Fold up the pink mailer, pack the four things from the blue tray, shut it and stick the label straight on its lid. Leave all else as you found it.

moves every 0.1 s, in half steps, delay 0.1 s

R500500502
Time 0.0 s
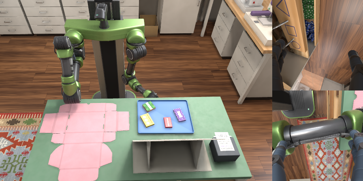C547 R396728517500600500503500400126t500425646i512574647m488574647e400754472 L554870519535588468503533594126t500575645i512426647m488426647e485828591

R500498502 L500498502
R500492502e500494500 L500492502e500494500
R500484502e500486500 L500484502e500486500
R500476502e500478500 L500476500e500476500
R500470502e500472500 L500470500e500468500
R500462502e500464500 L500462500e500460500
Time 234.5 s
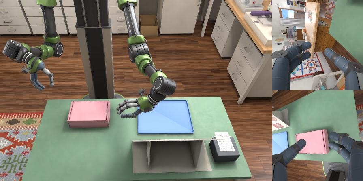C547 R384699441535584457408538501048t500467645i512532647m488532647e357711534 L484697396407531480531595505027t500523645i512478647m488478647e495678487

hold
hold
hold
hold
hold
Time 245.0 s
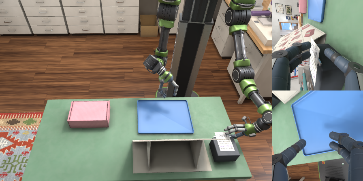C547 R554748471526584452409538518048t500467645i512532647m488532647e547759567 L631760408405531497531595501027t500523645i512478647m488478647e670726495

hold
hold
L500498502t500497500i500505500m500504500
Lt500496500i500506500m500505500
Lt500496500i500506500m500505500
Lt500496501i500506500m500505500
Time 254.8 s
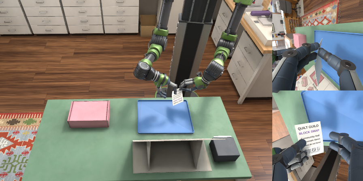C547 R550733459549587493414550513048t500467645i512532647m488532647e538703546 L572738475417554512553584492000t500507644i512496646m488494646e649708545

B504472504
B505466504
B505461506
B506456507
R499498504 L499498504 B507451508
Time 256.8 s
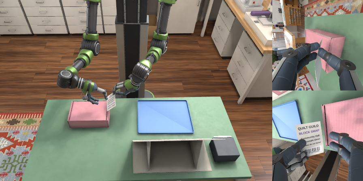C547 R447733447550587499413550502048t500467645i512532647m488532647e428703532 L467738465416554502554584498000t500507644i512496646m488494646e538708544

B508443509
B507447508
B507452508
B506457506
B505462506
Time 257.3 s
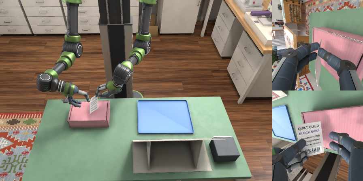C547 R424733442550586501414550500048t500467645i512532647m488532647e401703527 L443738461416555499555584500000t500507644i512496646m488494646e511708542

B504468505
B504474504
Lt500490495i500516491 B503480503
B502486502
B501492501
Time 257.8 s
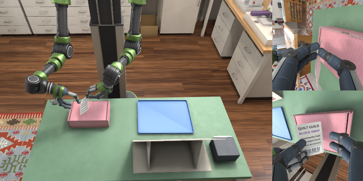C547 R412733439550586501414550498048t500467645i512532647m488532647e386703523 L430738458416555498555584501000t500507644i512496646m488494646e496708540

hold
hold
hold
hold
hold
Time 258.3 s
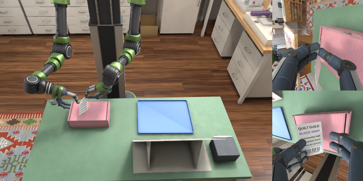C547 R411733439550587501413550498048t500467645i512532647m488532647e384703523 L430738458416554498554584501000t500507644i512496646m488494646e494708540

hold
R504510501 L504512501
R508520502 L508524500
R512526500 L513534498
R512526500 L513532498
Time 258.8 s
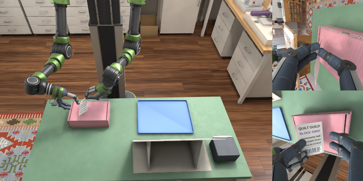C547 R411735439550587501413550498048t500467645i512532647m488532647e384703523 L430741458416554498554584501000t500507644i512496646m488494646e494708540

R516520501 L510532500
R518516501 L510528502
R526514503 L512528502
R532514502 L518528503
R536514503 L518532503
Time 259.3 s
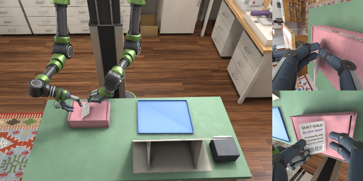C547 R415740439550587501413550498048t500467645i512532647m488532647e385703523 L432747458416554498554584501000t500507644i512496646m488494646e495709541

R534514502 L518536503
R524510503 L510526502
L506514501
hold
hold
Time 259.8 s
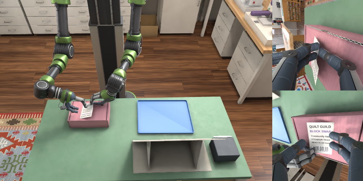C547 R420742439550587501413550498048t500467645i512532647m488532647e387704524 L435753458416554498554584501000t500507644i512496646m488494646e496709542

hold
L498492502
L497488504
L499490506500494500500
L504494509500490500500
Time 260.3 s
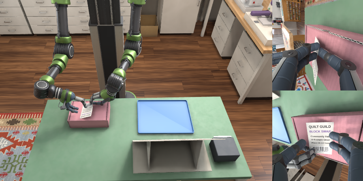C547 R420742439550587501413550498048t500467645i512532647m488532647e387704524 L434752458416554498554584501000t500507644i512496646m488494646e495709542

L507502507500490500500
L507506505
L506508503
hold
hold
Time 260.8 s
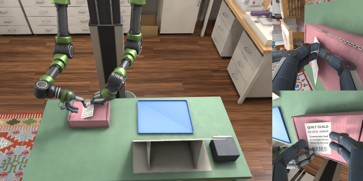C547 R420742439550587501413550498048t500467645i512532647m488532647e387704524 L435753458416554494554584503000t500507644i512496646m488494646e496709545

Lt500489496i500514492m500511495
hold
R506500503
R526506503
R551514502
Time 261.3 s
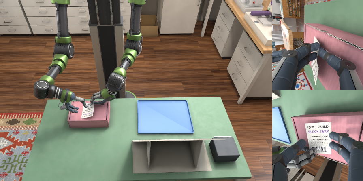C547 R421742439550587501413550498048t500467645i512532647m488532647e387704524 L435753458416554494554584504000t500507645i512496646m488494646e496709545

R565520502
R567524503
R557526501
R543530500 L502498500
R526530501 L500498498
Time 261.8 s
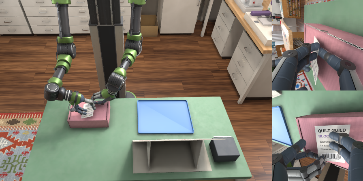C547 R432747439550587502413550498048t500467645i512532647m488532647e391704525 L435753458416554494554584504000t500507645i512496646m488494646e496709545

R512530502
R504528503 L500500498
R500526502 L500500498
R499520504
R501516504500498500500
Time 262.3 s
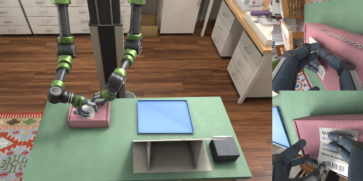C547 R435753439550587501413550498045t500467645i512529646m488529646e392704524 L435753458416554494554584503000t500507645i512496646m488494646e496709544

Rm500504502 L500500498
Ri500506501m500506502
Ri500507501m500507502
Ri500509501m500508502 Lt500492496i500511494m500508496
Ri500509502m500509502 L500498500t500497499i500504498m500503499
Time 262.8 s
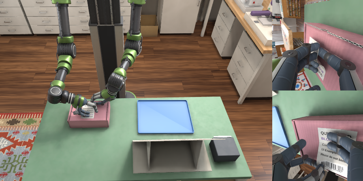C547 R435753439549587501413549497043t500467645i512527645m488527645e392704523 L435753458416554494554584504000t500507645i512496646m488494646e496709543

Ri500510502m500510502 L500496500t500501500i500499500m500499500
Ri500511502m500511503 Lt500502500i500498500m500498500
Rm500512503 L500496500t500504500i500497500m500497500
Ri500512503m500512503 L498494500t500504500i500496500m500495500
Ri500512503m500513503 Lt500511500i500488500m500489501
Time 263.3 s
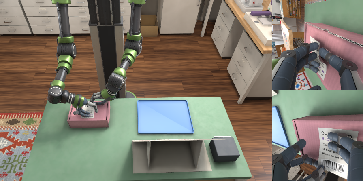C547 R435753439549587501413549497045t500467645i512529645m488529646e392704523 L435752458416554494554584504001t500511645i512493646m488492646e496709543

Ri500513503 Lt500512500
Ri500513503m500513503 Lt500511500
R501514504i500514502m500514502 Li500496500m500497500
Ri500514502
Rm500515502 Lm500499500
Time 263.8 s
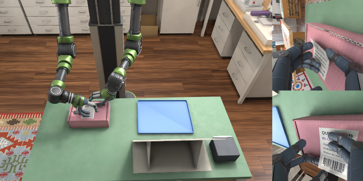C547 R435753439549587501413550497046t500467645i512530646m488530647e392704523 L435752458416554494554584503025t500524645i512482646m488482647e496709543

R501512504i500515503 Lt500501500
R500496508m500516502 Lt500499500
R501478516i500516502
R498472532 Lt500498500
R498474544m500509500
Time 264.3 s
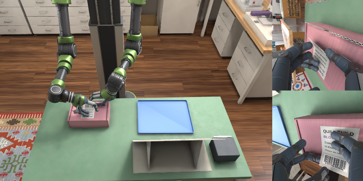C547 R435751440549587501413549497055t500467645i512539648m488540648e392704524 L435752457416554494554584504025t500523645i512481646m488481647e496709543

R498492542i500497499m500495499 Lt500499500
R499514535i500490498m500489498 Lt500498500
R500530520i500489498m500489498
R500532508i500492499
R502532502i500496500m500497500
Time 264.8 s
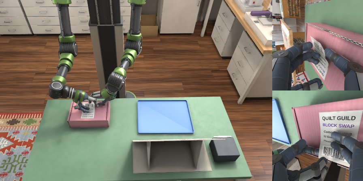C547 R435751446550587501413550497051t500467645i512536647m488535647e392707532 L435752458416554494554584503023t500522645i512481646m488481647e496709544

R502528502
R504526503
Ri500506502
R507520503i500508503m500507503
Ri500510503m500509503 Lt500499500
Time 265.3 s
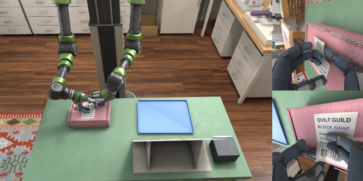C547 R434754446549587501413549497041t500467645i512525644m488526645e391707531 L435752458416554494554584503023t500521645i512481646m488481647e496709543

Ri500512503m500510503
Ri500513504m500512503
Ri500515504m500513504
Ri500516504m500514504 L504500499
Ri500517504m500514504 L505500497
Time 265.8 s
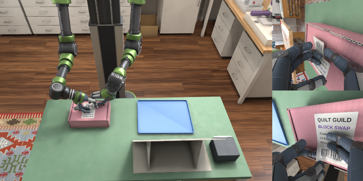C547 R434754446549587501413549497043t500467645i512526645m488527645e392707531 L435752458416554494554584503022t500521646i512481646m488481647e496709543

Ri500517504m500515504 Lt500499500
Ri500518503m500516503
Ri500519503m500516503
Ri500520503m500517503
Ri500521503m500518503
L506500499
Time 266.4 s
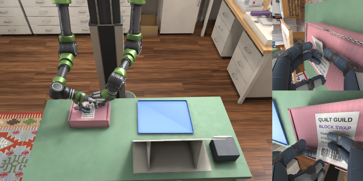C547 R434753446549587501413549497044t500467645i512528646m488528646e392707531 L435752457416554494554584503022t500521646i512481646m488481647e496709543

Ri500522503m500519503 L512500500
Ri500523503m500520503 L520498500
Ri500524503 L526498501
Rm500521502 L535496501
Ri500525502m500522502 L542494502
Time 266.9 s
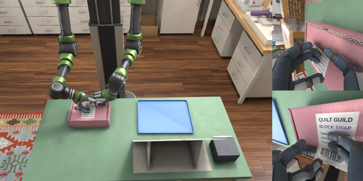C547 R435753446549587501413549497044t500467645i512528646m488529646e392707531 L437752457416554494554584503023t500522646i512481646m488481647e496709543

Ri500527502m500523502 L555484502
Ri500529502m500524502 L567468503
Ri500531502m500526502 L583450504t500497498
Ri500532501m500527501 L593436504
Ri500533500m500528501 L575448502t500499500
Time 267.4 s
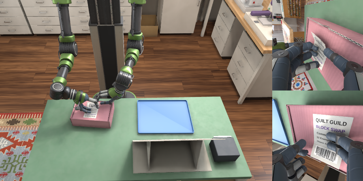C547 R436753446550587501413550497042t500467645i512526646m488527646e392707531 L446749457416554494554584503023t500521646i512481646m488481647e499710545

Ri500533500m500528501 L545468500t500501500
Ri500533500m500528501
Ri500534500m500528501
Rm500529501
Ri500535500
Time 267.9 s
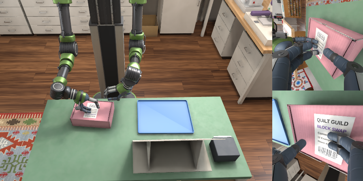C547 R436753446550587501413550496045t500467645i512528646m488529646e392707531 L458741458416554494554584503022t500521645i512481646m488481647e501710546

Ri500536500m500530501
Rm500531501
Ri500537499 L494500497
Ri500538499m500532500 L491502496
Ri500538499
Ri500538499m500532500
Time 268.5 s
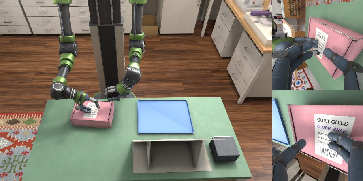C547 R436753446550587500413550496045t500467645i512529646m488530646e392707531 L458741458416554494554584503022t500521645i512481646m488481647e501710545

Ri500539499m500533500 L496500499
hold
Rm500533500
R491518506i500539498
R490496508m500534500
R498480520504506501500i500538498
R514478541502512498500
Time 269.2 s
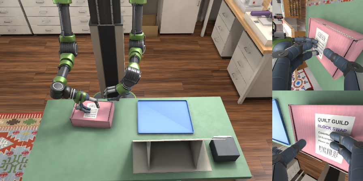C547 R436752446550587500413550496049t500467645i512533646m488533647e392707531 L458741458416554494554584503022t500521645i512481646m488481647e501710545

R529490559502518498500i500521498m500517498
R533506563502518498500i500508499m500504499
R526522554502514498500i500496501m500494500
R516538536i500489502m500488501
R508544520i500485502m500485501
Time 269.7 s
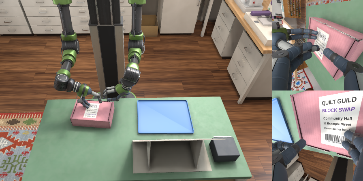C547 R440749455548587496413549506075t500467645i512561646m488558647e392710545 L457741458416554494554584503022t500521645i512481646m488481647e500710545

R506540509i500484502m500484500
R507534507i500486502m500485500
Ri500490502m500489500
Ri500495502m500493500
hold
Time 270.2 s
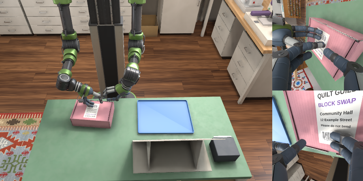C547 R440753457547588495412548507050t500467645i512534646m488534646e392711547 L457741458416554494554584503022t500521645i512481646m488481647e500710545

Rm500500501
R505510505501500496500i500506502m500502501
Ri500508502m500503501 L503498505
Ri500509502m500504501 L505498505
Ri500510503m500505502
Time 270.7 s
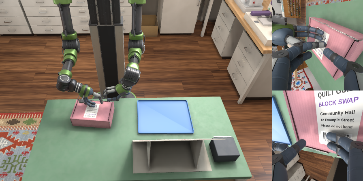C547 R440754457549587495413549507043t500467645i512526646m488527646e392711547 L457741458416554494554584503022t500521645i512481646m488481647e501710545

Ri500511502m500506502
Ri500512502m500507502
Ri500513502m500507502
Ri500514502m500508502
R502506502i500514502m500508502
R501488496i500515502m500509502
R500472480i500516502
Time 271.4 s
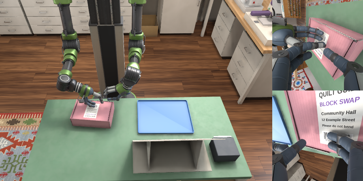C547 R441753457549587495413549507045t500467645i512528646m488529646e393711547 L458741458416554494554584504022t500521645i512481646m488481647e501710546

R494472444m500508501
R492482417m500500499
R491498409i500494499m500496499
R493510421i500490498m500495499
R495524450
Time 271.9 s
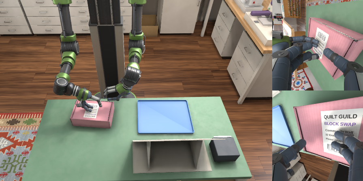C547 R440750447550587496414550507056t500467645i512543648m488536647e393708535 L458741458416554494554584504022t500521645i512481646m488481647e501710546

R496528477i500495499
R499522496
hold
Ri500504502
Ri500505502m500505501
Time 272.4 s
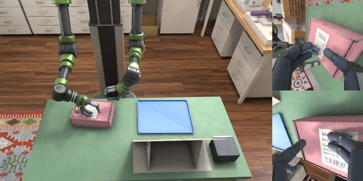C547 R439753438550587495414550507044t500467645i512528645m488528646e393706528 L458741458416554494554584503022t500521645i512481646m488481647e501710546

Ri500506502m500506501
Ri500507503m500507502
Ri500508503m500508502
Ri500509503m500508502
Ri500510503m500509502 L502500498
Ri500510503m500509502
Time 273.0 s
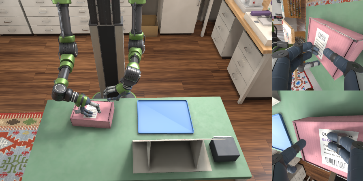C547 R439753438549587495413549507045t500467645i512528646m488529646e393706528 L458741458416554494554584503022t500521645i512481646m488481647e501710546

Ri500511503m500510502
Ri500512503m500510502 L500500500
Rm500511501
Ri500512502
R499496504i500513502
R495470503m500511501
R475448505i500514502m500511502 L511496498500502500500
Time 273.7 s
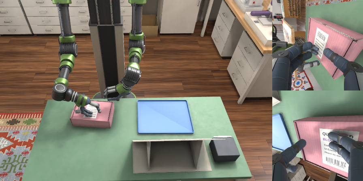C547 R439752438549587495413549507048t500467645i512531647m488533647e393706528 L458741458416554494554584504022t500521645i512481646m488481647e501710546

R448434508i500509501m500503501 L525492495500506500500
R420434513i500495499m500494499 L543486490500510500500
R401440516i500491498m500492499 L556482486500512500500
R391444514i500491498 L562482483500512500500
R388444513i500495499 L565482482500514500500
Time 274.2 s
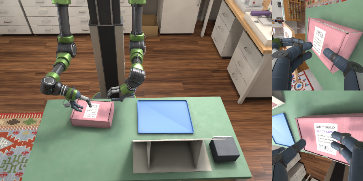C547 R425739440550587495414550507051t500467645i512535647m488534647e390706530 L465739456416554498554584501022t500521645i512481646m488481647e502709542

R388444511m500498500 L565482480500514500500
R388444513 L565482482500514498500
R413458510 L549486487500510498500
R450474507 L530492493
L510496500
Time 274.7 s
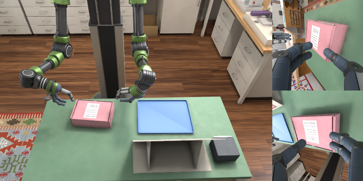C547 R403729441550587495414550507048t500467645i512532646m488532647e383705528 L478736452416554506554584496022t500521645i512481646m488481647e505707534

hold
hold
hold
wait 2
L498500502
hold
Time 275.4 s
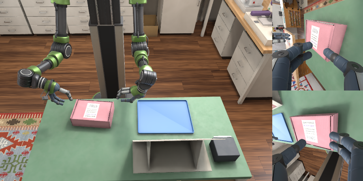C547 R402728441550587496414550507048t500467645i512532646m488532647e382705527 L479735452417555507555584496022t500521645i512481646m488481647e506706533

hold
hold
R500500502
hold
hold
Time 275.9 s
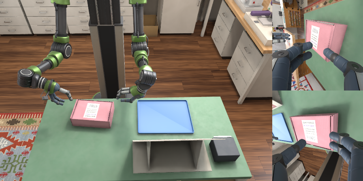C547 R402728441550587496414550507048t500467645i512532646m488532647e382705527 L478735452417555507555584496022t500521645i512481646m488481647e506706533

hold
hold
hold
hold
hold
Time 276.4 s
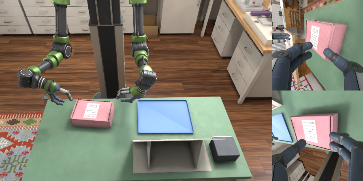C547 R402728441550587496414550507048t500467645i512532646m488532647e382705527 L478735452417555507555584496022t500521645i512481646m488481647e506706533

done
